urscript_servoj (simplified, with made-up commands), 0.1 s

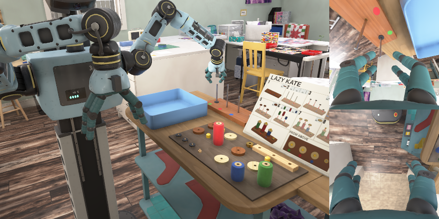R joints 120 13 -101 68 119 -97 -36, 508 -44 1154, 0 0 -100, 0 100 0, 112, tips 19 -66 131, 19 66 131, -19 66 131, -19 -66 131. L joints 27 142 -87 98 100 -54 17, -5 735 1014, -43 34 -84, -61 -79 -1, 35, tips 18 26 131, 19 -26 131, -19 -25 131, -19 26 131. Torso joints 704. Base. Camera 1049 -229 1408, -80 48 -37, 53 85 -5
right: servoj([2.0934, 0.2300, -1.7703, 1.1856, 2.0683, -1.6994, -0.6344])
right: rq_move(0)
right: set_thumb([0.019, -0.066, 0.131])
right: set_index([0.019, 0.066, 0.131])
right: set_middle([-0.019, 0.066, 0.131])
right: set_ring([-0.019, -0.066, 0.131])
left: servoj([0.4719, 2.4778, -1.5128, 1.7156, 1.7416, -0.9372, 0.3019])
left: rq_move(174)
left: set_thumb([0.018, 0.026, 0.131])
left: set_index([0.019, -0.026, 0.131])
left: set_middle([-0.019, -0.025, 0.131])
left: set_ring([-0.019, 0.026, 0.131])
set_torso([0.704])
set_base([0.000, 0.000, 0.0000])

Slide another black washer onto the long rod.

right: servoj([2.0938, 0.2301, -1.7700, 1.1876, 2.0685, -1.6984, -0.6327])
left: servoj([0.3848, 2.5014, -1.3961, 1.8905, 1.7581, -1.0173, 0.5754])
set_base([0.000, 0.000, -0.0001])
